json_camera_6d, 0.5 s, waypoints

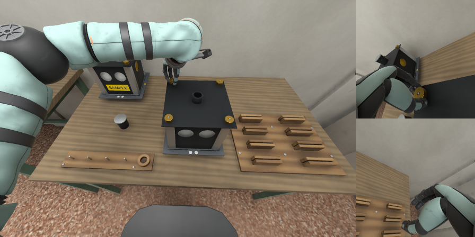R 429 -97 292, 1 60 80, 60 -64 48, 36, tips 12 15 104, 17 64 105, 4 64 105. L -23 -147 491, 1 60 80, 54 67 -51, 17, tips 13 -23 105, 18 -54 106, 3 -51 105. Base. Head 2 42. Camera 1300, -1 -60 -80
{"right": {"position": [0.429, -0.097, 0.292], "rotation": [-0.802, -0.474, 0.364, 0.598, -0.643, 0.479], "gripper": 0.036, "thumb": [0.012, 0.015, 0.104], "index": [0.017, 0.064, 0.105], "middle": [0.004, 0.064, 0.105]}, "left": {"position": [-0.023, -0.147, 0.491], "rotation": [0.845, -0.431, 0.317, 0.535, 0.673, -0.511], "gripper": 0.017, "thumb": [0.013, -0.023, 0.105], "index": [0.018, -0.054, 0.106], "middle": [0.003, -0.051, 0.105]}, "base": [0.000, 0.000, 0.000], "head": [0.033, 0.730]}

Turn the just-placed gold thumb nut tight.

{"right": {"position": [0.428, -0.097, 0.292], "rotation": [-0.802, -0.474, 0.364, 0.598, -0.643, 0.479], "gripper": 0.036, "thumb": [0.012, 0.015, 0.104], "index": [0.017, 0.064, 0.105], "middle": [0.004, 0.064, 0.105]}, "left": {"position": [-0.022, -0.146, 0.491], "rotation": [0.921, 0.305, -0.242, -0.389, 0.734, -0.557], "gripper": 0.002, "thumb": [0.013, -0.028, 0.104], "index": [0.018, -0.049, 0.105], "middle": [0.003, -0.050, 0.105]}, "base": [0.000, 0.000, 0.000], "head": [0.035, 0.729]}
